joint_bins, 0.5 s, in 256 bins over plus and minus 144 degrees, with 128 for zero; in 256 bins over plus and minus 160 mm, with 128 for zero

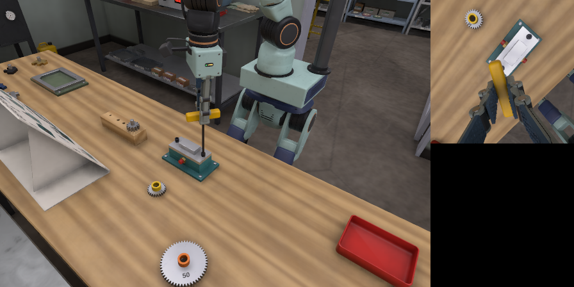R joints 28 24 43 100 -19 62 56, 502 47 200, 1 0 -100, -57 -82 0, 17. Torso joints 370. Base. Camera 964 439 596, -62 -47 -63, -62 78 3

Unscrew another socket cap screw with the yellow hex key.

137 133 142 128 119 131 79 0 127 128 128 128
